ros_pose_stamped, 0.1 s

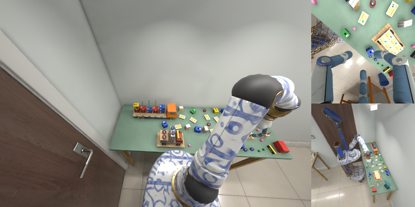R 340 -370 225, 0 -1 -100, 26 -96 1, 61, tips 0 -38 146, 34 19 146, -33 19 146. Base. Camera 18 156 798, 66 4 -75, 6 -100 0
pose: {position: {x: 0.3404, y: -0.3698, z: 0.2248}, orientation: {x: 0.991, y: 0.134, z: 0.002, w: 0.003}}
gripper: {position: 0.0606}
thumb: {thumb_x: 0.0000, thumb_y: -0.0379, thumb_z: 0.1461}
index: {index_x: 0.0335, index_y: 0.0187, index_z: 0.1461}
middle: {middle_x: -0.0334, middle_y: 0.0194, middle_z: 0.1461}
base: {forward: 0.0000, left: 0.0000, turn_left: 0.000}

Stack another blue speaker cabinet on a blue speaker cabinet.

pose: {position: {x: 0.3345, y: -0.4203, z: 0.1715}, orientation: {x: 1.000, y: -0.014, z: 0.002, w: 0.003}}
gripper: {position: 0.0609}
thumb: {thumb_x: 0.0000, thumb_y: -0.0380, thumb_z: 0.1461}
index: {index_x: 0.0337, index_y: 0.0187, index_z: 0.1461}
middle: {middle_x: -0.0336, middle_y: 0.0195, middle_z: 0.1461}
base: {forward: 0.0000, left: 0.0001, turn_left: 0.000}
